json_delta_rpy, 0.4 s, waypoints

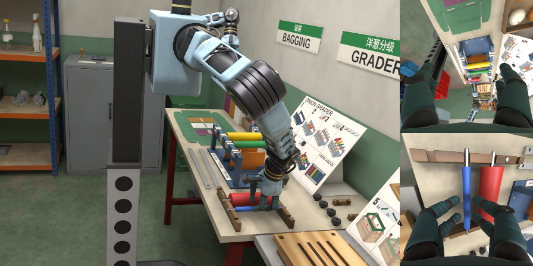R 298 -267 55, -1 36 -93, -2 93 36, 21, tips 19 -19 131, 19 18 131, -19 18 131, -19 -18 131. L 334 369 360, -8 -38 -92, 98 -21 0, 112, tips 19 66 131, 19 -66 131, -19 -66 131, -19 66 131. Base. Camera -126 -1148 620, 22 91 -35, 98 -20 10

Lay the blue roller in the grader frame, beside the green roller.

{"right": {"position": {"x": 0.8, "y": 9.2, "z": -21.7}, "rotation": {"roll": -0.4, "pitch": -0.3, "yaw": 0.0}, "grip": 0.19, "thumb": {"thumb_x": 0.0, "thumb_y": -0.3, "thumb_z": 0.1}, "index": {"index_x": 0.0, "index_y": 0.3, "index_z": 0.2}, "middle": {"middle_x": 0.0, "middle_y": 1.4, "middle_z": 0.2}, "ring": {"ring_x": 0.0, "ring_y": -0.3, "ring_z": 0.2}}, "left": {"position": {"x": 0.0, "y": 0.1, "z": 0.0}}, "base": {"forward": -0.2, "left": 0.0, "turn_left": 0.0}}
